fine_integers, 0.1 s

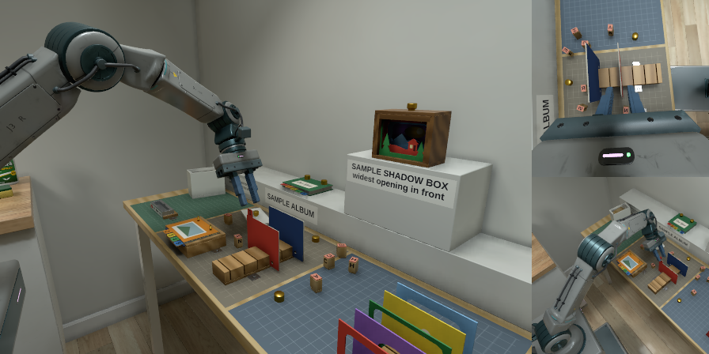R 662 56 149, 5 -50 -87, -100 -9 0, 26. Base. Camera 317 -604 408, 49 83 -26, 86 -52 -2
66236,5588,14870,20174,-18526,5449,2554,0,0,0

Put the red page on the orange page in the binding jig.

66139,5600,13487,20174,-18529,5456,2554,-1,0,2
